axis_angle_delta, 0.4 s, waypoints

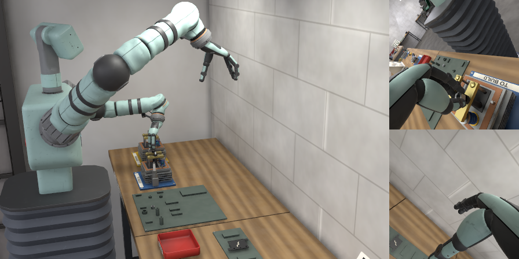R 486 -282 1464, 0 0 -100, 100 0 0, 81, tips 13 -10 103, 18 89 104, 3 90 105. L 379 391 1027, 0 0 -100, 38 93 0, 5, tips 12 -30 105, 22 -47 105, 5 -48 105. Base. Camera 86 -1639 1756, 22 93 -30, 97 -24 -3

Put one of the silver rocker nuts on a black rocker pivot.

right position: -0.1 -0.1 0.0; rotation: 0.94 -0.31 0.13 0.1
left position: -0.1 -0.1 0.0; rotation: 0.03 -0.07 -1.00 5.1; gripper: 0.9; thumb: 0.0 0.3 -0.1; index: 0.0 -0.3 0.0; middle: 0.0 -0.3 0.0
base: 0.0 0.0 0.0
